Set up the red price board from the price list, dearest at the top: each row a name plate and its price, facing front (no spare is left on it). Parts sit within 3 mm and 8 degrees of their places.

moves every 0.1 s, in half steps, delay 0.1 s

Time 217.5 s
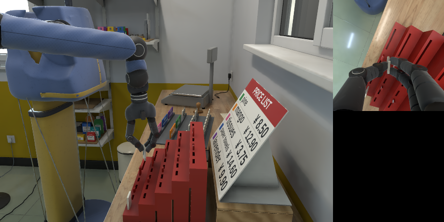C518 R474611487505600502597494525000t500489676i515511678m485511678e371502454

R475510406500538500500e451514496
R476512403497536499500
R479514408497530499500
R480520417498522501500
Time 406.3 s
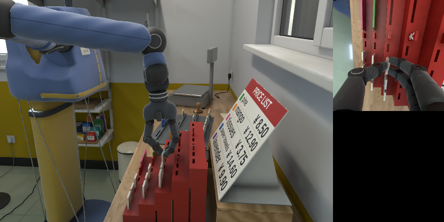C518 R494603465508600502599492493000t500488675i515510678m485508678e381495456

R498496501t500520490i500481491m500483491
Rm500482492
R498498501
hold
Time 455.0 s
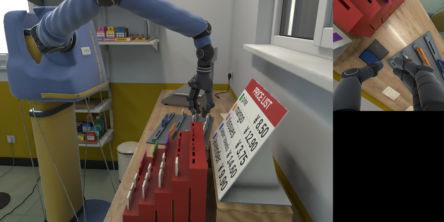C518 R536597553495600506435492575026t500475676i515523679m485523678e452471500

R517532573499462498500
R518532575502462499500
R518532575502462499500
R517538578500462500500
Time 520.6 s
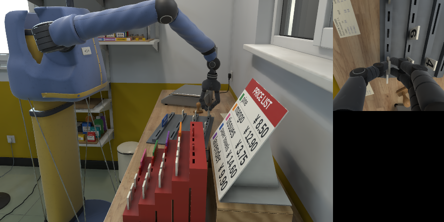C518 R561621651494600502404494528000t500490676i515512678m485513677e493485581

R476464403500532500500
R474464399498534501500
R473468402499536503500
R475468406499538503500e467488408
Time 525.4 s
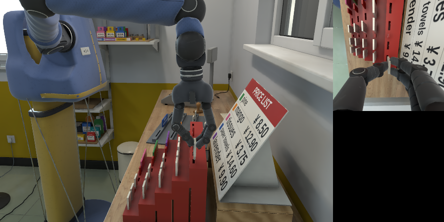C518 R516581434506600501599494491000t500490676i515512678m485513677e407480467

hold
hold
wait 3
R499494505
hold
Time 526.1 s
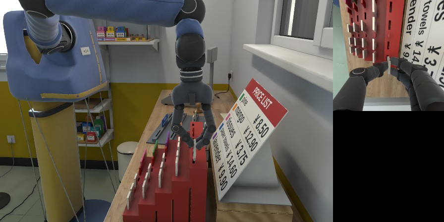C518 R516581434506600500599494491000t500490676i515512678m485513677e406480467

hold
hold
R497498506500502500500
R496502509499506498500
R495504507
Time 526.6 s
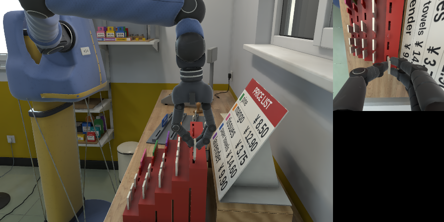C518 R516581434506600500599494490000t500490676i515512678m485513677e406480467

R496504505
R498504504
R499506503
R498508504t500523488
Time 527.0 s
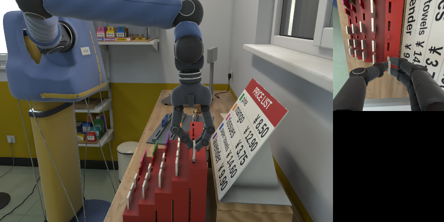C518 R515583435507600500599493488000t500490676i515512678m485513677e405481466

R499508505
R498506504
R498506504
R498504504
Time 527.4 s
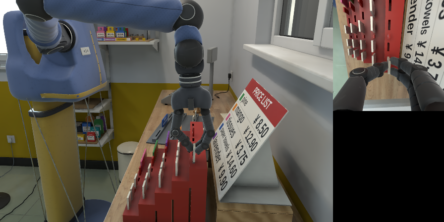C518 R515585435507600500599493488000t500490676i515512678m485513677e405482466

R499502505
R499500505
hold
hold
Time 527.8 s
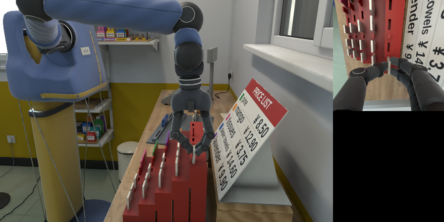C518 R515587435507600500599493488000t500490676i515512678m485513677e405483465

Rt500512495i500489495m500490496
R498496504t500499500i500499500m500499500
R498494504t500498500i500501500m500501500
R498492504t500498500i500502500m500503500
R498486504t500497500i500504500m500504500
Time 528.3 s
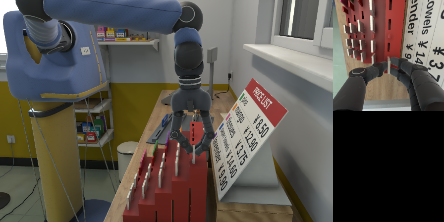C518 R515586435507600500599493488003t500488677i515513678m485514678e405483465

R499478505t500491500i500508500m500508500
R500464512500498500500t500488500i500509500m500509500
R502456520500494500500t500491500m500506500e513478511
R507462544500484500500
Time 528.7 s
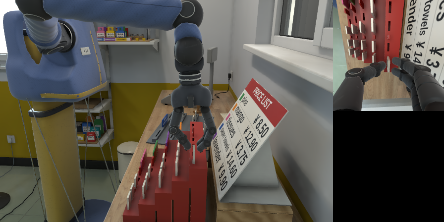C518 R516582435507600500599493489018t500480677i515520678m485521678e405481466

R512474569500474500500
R513486583500468500500
R513490583500464500500
R514492580501464502500e520492511
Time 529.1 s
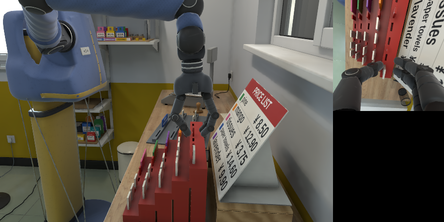C518 R518577448507600501600493506026t500475677i515523678m485523678e405477467

R514494580501464502500e524488514
R515496577500464500500e526492513
R514498575502462499500e523494512
R512500572503464501500
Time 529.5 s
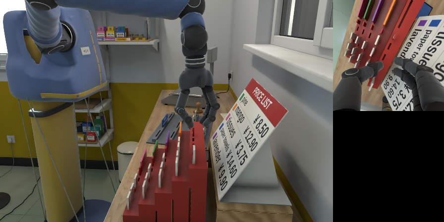C518 R522576465506600502594493533026t500475677i515523678m485523678e408474469

R513500571503464501500
R515502570500464500500
R513504566500464500500
R513504566502464499500e530496515
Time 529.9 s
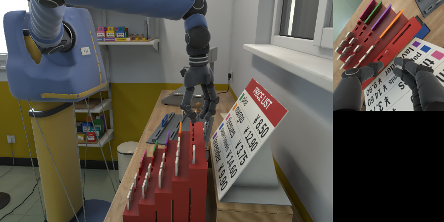C518 R525577480505600504582493558026t500475677i515523678m485523678e413472472

R513504566502464499500e531494517
R512506565500464500500e532494519
R514508564500464500500
R514510564500464500500
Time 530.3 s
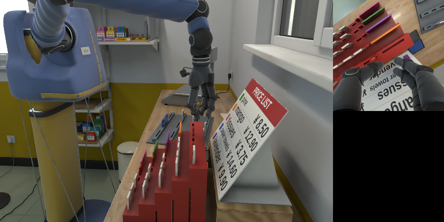C518 R529579493504600506563493578026t500475677i515523678m485523678e419470476

R514510564502464499500
R513510562502464499500
R513512562500464500500e537498525
R514514564500462500500e538496526
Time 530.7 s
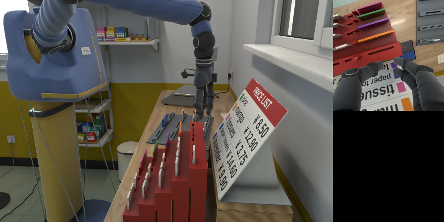C518 R532582506502600507540493592026t500475677i515523678m485523678e425470480

R513512562500464500500e538498526
R513512562502464499500e537502525
R511514563502464499500e538502526
R511514563500464500500
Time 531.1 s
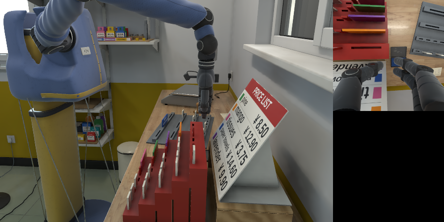C518 R535586519500600507513493599026t500475677i515523678m485523678e433468486

R511514563500464500500
R511514563500464500500
R509516564502464499500
R509516564502464499500
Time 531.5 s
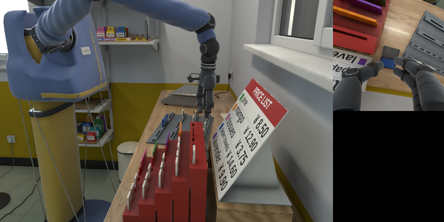C518 R538589533498600507485493599026t500475677i515523678m485523678e442467492

R510516566499464498500e539526524
R510516566499464498500e540528525
R509520567500464500500
R510518568502464499500
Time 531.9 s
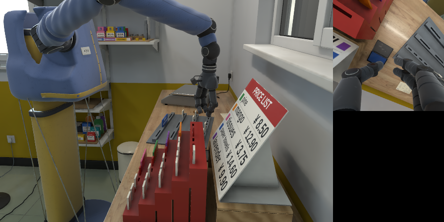C518 R541594548496600506456493589026t500475677i515523678m485523678e452470500

R508520569502464499500
R508520569500464500500
R508522569500464500500e542502549
R510524573500464500500
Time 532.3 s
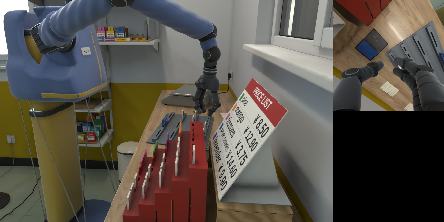C518 R543599561495600505435493576026t500475677i515523678m485523678e458471507

R509524576500464500500
R508526578502464499500
R509530580502464499500
R510532582499464498500
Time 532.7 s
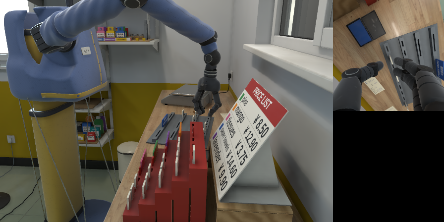C518 R546605576493600504417492556026t500475677i515523678m485523678e467472519

R510532585499466498500e545514569
R510536585502468499500e543518570
R508536581502472499500
R505536569500484500500
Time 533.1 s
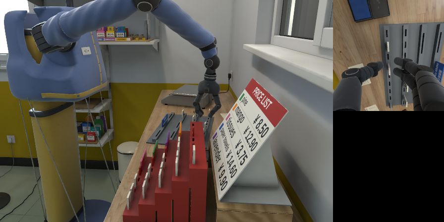C518 R549613594493600502406492532026t500475677i515523678m485523678e477474534

R506530554499494498500
R503526533
R500520516
R498512508
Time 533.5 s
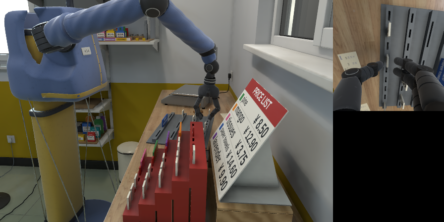C518 R550620605493600501403492525026t500475677i515523678m485523678e482480543

R499506505
hold
hold
R498498501
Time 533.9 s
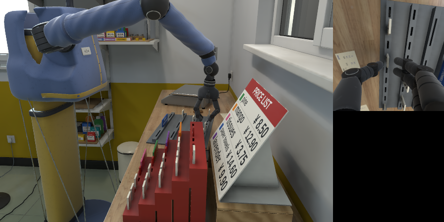C518 R550622606493600501403493525026t500475677i515523678m485523678e483481543

hold
hold
hold
R497498502
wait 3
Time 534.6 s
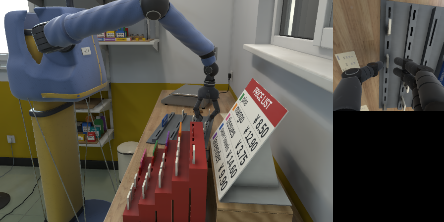C518 R550622606493600501403493525026t500475677i515523678m485523678e483481543

R498510501t500505500i500495500m500496500
R498522501
R498528501t500505500i500495500m500496500
R501524502t500505500i500494500m500496500
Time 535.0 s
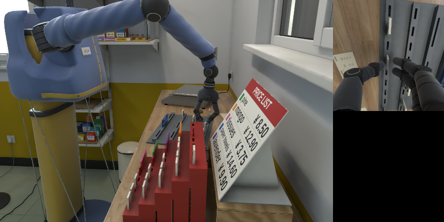C518 R550626606493600501403493525018t500479677i515520678m485520678e484483543

R499516503t500505500i500495500m500496500
R498508504t500505500i500494500m500496500
R498502504t500505500i500494500m500496500
Rt500505500i500494500m500496500
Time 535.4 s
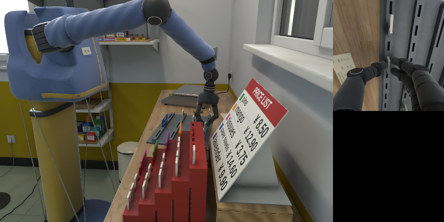C518 R550630606493600501403493525007t500485676i515513678m485516678e484486543

Rt500505500i500494499m500496500
Rt500499500i500499499m500496500
Rt500505498i500495498m500497499
Rt500515493i500487495m500491496
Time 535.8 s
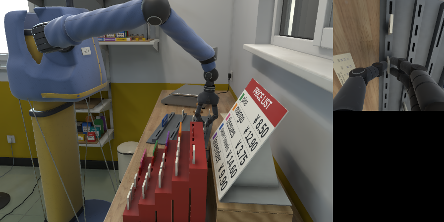C518 R550630606493600501403493525004t500486677i515511679m485513678e484486543

R498496501t500525487i500480491m500484492
R498492501t500527485i500478489m500482491
R498484504
R498476504m500482492
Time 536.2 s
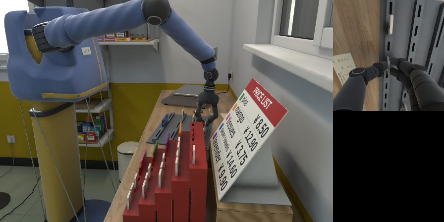C518 R550629606493600501403493525000t500489676i515510678m485512677e484486543

R498464501e496480500
R497456495500504500500t500525486e493476495
R496448477500512500500e484474477
R491448457500518500500e476478458
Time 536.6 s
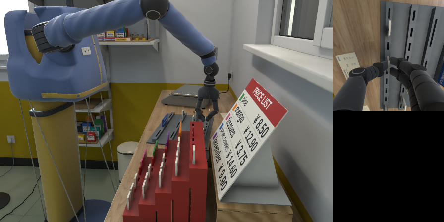C518 R550621605493600502404493527000t500489676i515510678m485512677e483481542

R489450437501526502500e468480445
R486454427501534502500
R485462426500536500500
R486466427498536501500
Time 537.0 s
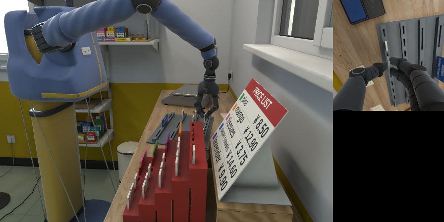C518 R547611590494600504412493547000t500489676i515510678m485512677e475476530

R488466431499538503500
R488466435498538501500
R486466436500536500500e466496453
R487466438500536500500e464494454
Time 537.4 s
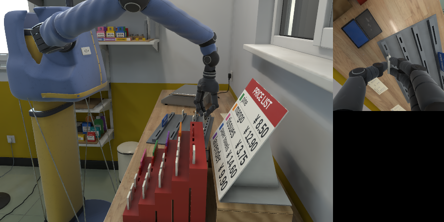C518 R545605575495600505429493570000t500489676i515510678m485512677e466475516

R489464437500536500500e462494455
R488464440498536501500
R488464440498536501500
R489464444500536500500
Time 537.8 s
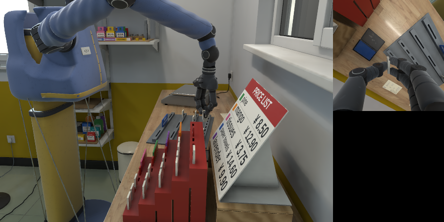C518 R543597561497600507450493586000t500489676i515510678m485512677e457472506

R489466444500538500500
R489466444498538501500
R489466444498536501500e468494472
R490466443500536500500
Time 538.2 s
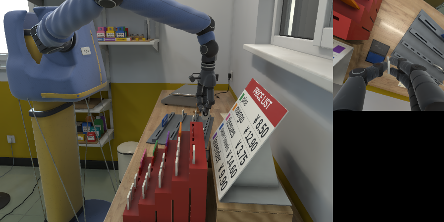C518 R540590548499600507477493597000t500489676i515510678m485512677e449472497

R490470446500536500500
R489470444498536501500
R489472444498536501500
R490474446500536500500
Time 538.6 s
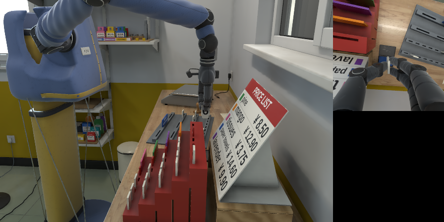C518 R538584535501600507504493600000t500489676i515510678m485512677e440471490

R490478446500536500500e473504477
R490478446500536500500e476502482
R490478446498536501500e476504482
R488480447498536501500e477508481
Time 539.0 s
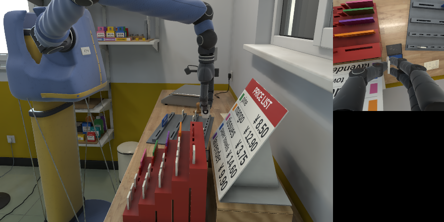C518 R536580522503600508531492595000t500489676i515510678m485512677e433471484

R490482446500538500500e477508481
R490486446500538500500
R489486444498536501500
R489486444498536501500
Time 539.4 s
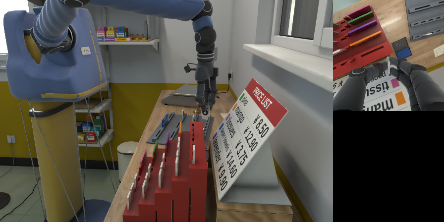C518 R534577508504600506559492581000t500489676i515510678m485512677e425472479

R489486444499536498500
R486488444499536498500e478494490
R486490444498536501500e483480498
R486488444498536501500e483492494
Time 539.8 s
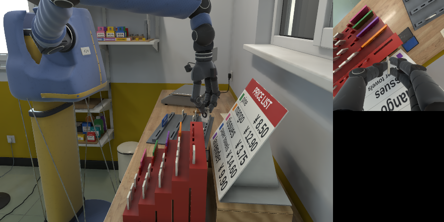C518 R532575497506600505576492564000t500489676i515510678m485512677e421472476

R485490442498536501500e481508488
R485492437500536500500e482516485
R485494437500536500500e483514487
R481494435497538499500e481510488
